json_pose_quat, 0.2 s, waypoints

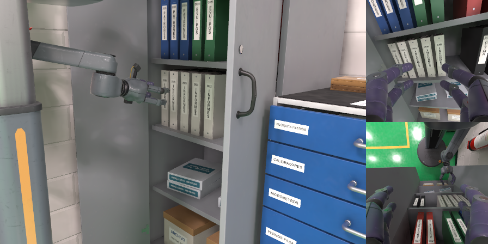R 354 -107 1476, 0 0 -100, 0 100 0, 151, tips 22 -87 176, 22 87 176, -22 87 176, -22 -87 176. L 447 104 987, 97 17 -19, 14 -97 -20, 66, tips 22 43 176, 22 -42 176, -22 -42 176, -22 42 176. Camera -326 -885 1164, 66 71 -23, 74 -68 1
{"right": {"position": [0.354, -0.107, 1.476], "rotation": [0.000, 0.001, 1.000, 0.000], "gripper": 0.151, "thumb": [0.022, -0.087, 0.176], "index": [0.022, 0.087, 0.176], "middle": [-0.022, 0.087, 0.176], "ring": [-0.022, -0.087, 0.176]}, "left": {"position": [0.447, 0.104, 0.987], "rotation": [0.120, -0.771, 0.009, -0.625], "gripper": 0.066, "thumb": [0.022, 0.043, 0.176], "index": [0.022, -0.042, 0.176], "middle": [-0.022, -0.042, 0.176], "ring": [-0.022, 0.042, 0.176]}}

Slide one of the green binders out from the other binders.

{"right": {"position": [0.355, -0.107, 1.476]}, "left": {"position": [0.477, 0.101, 1.032], "rotation": [0.078, -0.758, 0.000, -0.648], "thumb": [0.022, 0.042, 0.176], "index": [0.022, -0.043, 0.176], "middle": [-0.022, -0.043, 0.176], "ring": [-0.022, 0.043, 0.176]}}
